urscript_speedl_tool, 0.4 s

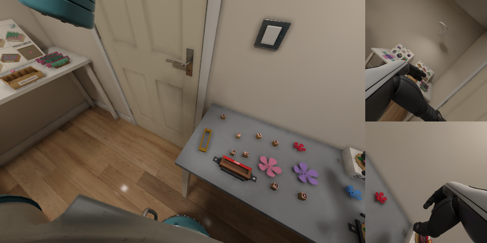R 590 418 166, 32 85 42, 18 -49 86, 23, tips 15 21 125, 15 73 125, 6 43 74. L -253 19 390, -9 10 99, 100 0 9, 96, tips 15 12 123, 21 -106 124, 4 -106 125. Base. Camera 561, 0 77 64, 100 0 0

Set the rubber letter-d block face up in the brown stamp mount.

speedl(in_tool([0.114, -0.185, 0.017, 0.58, 0.87, 0.39]), a=5) # right
rq_move(194) # right
set_thumb([0.000, 0.000, 0.000]) # right
set_index([0.000, 0.000, 0.000]) # right
set_middle([0.000, 0.000, 0.000]) # right
speedl(in_tool([0.000, 0.000, 0.000, 0.00, 0.00, 0.00]), a=5) # left
rq_move(0) # left
set_thumb([0.000, 0.000, 0.000]) # left
set_index([0.000, 0.000, 0.000]) # left
set_middle([0.000, 0.000, 0.000]) # left
set_base([0.000, 0.000, 0.000])
